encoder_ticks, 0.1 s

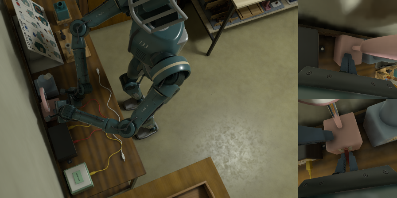R joints 70 0 -115 71 37 -64 -77, 527 26 49, 58 -6 -82, -10 -100 1, 11. L joints 56 24 -73 70 71 -49 -148, 583 54 93, 30 -46 -83, -18 -89 43, 0. Torso joints 486. Base. Camera 517 733 1811, -23 -31 -92, -92 38 10
2845,2050,742,2857,2472,1320,1174,11,2684,2324,1217,2841,2850,1494,367,0,486,0,0,2048

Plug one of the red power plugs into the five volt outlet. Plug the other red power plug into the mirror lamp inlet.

2846,2051,742,2866,2472,1313,1179,0,2689,2340,1218,2871,2843,1480,392,5,486,0,0,2048
